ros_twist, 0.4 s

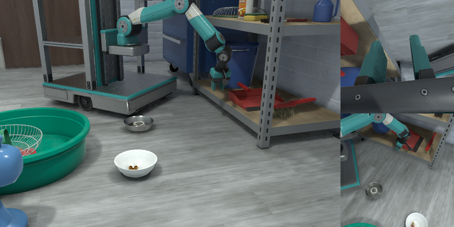R 727 -36 195, -23 24 -94, -71 -71 -1, 35. Camera 1276 -1507 607, -46 82 -34, 87 49 0

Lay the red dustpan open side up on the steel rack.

twist: {linear: {x: -0.073, y: -0.071, z: 0.018}, angular: {x: 0.00, y: 0.00, z: 0.00}}
gripper: {position: 0.035}
